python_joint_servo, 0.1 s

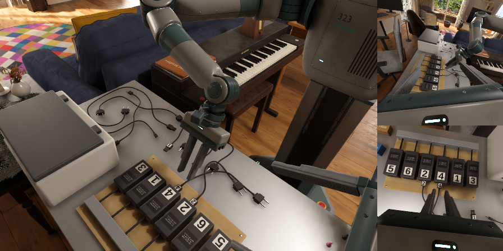R joints 89 40 -109 122 -130 73 92, 607 -175 70, 45 0 -89, 0 -100 0, 28. L joints 64 29 -38 81 -74 82 -26, 696 66 309, -2 -88 -47, -93 -16 34, 128. Torso joints 707. Camera 913 102 647, -54 -49 -69, -70 71 4
right.servo_j([1.546, 0.698, -1.901, 2.124, -2.266, 1.267, 1.608])
right.gripper.move(0.028)
left.servo_j([1.118, 0.502, -0.657, 1.414, -1.284, 1.427, -0.448])
left.gripper.move(0.128)
torso.move(0.707)

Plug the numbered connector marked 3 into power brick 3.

right.servo_j([1.518, 0.757, -1.934, 2.349, -2.430, 1.405, 1.784])
